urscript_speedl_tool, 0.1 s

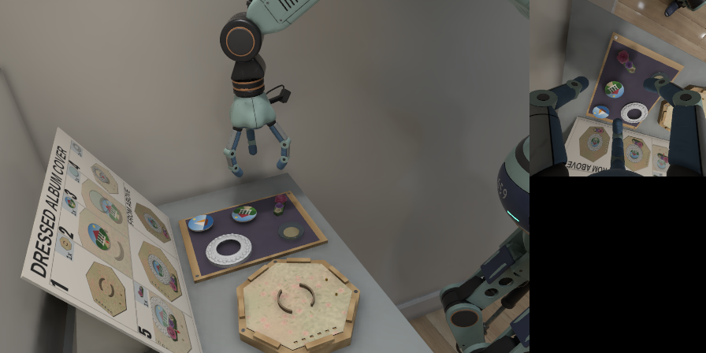R -53 405 745, 0 100 0, 20 0 -98, 86, tips 0 -54 146, 43 25 147, -43 25 147. Base. Camera 539, -5 51 86, 100 9 0

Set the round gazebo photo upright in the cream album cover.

speedl(in_tool([-0.115, 0.050, 0.167, -0.02, -0.02, -0.20]), a=5)
rq_move(119)
set_thumb([0.000, 0.028, 0.000])
set_index([0.000, 0.000, 0.000])
set_middle([0.000, 0.000, 0.000])
set_base([0.000, 0.000, 0.00])
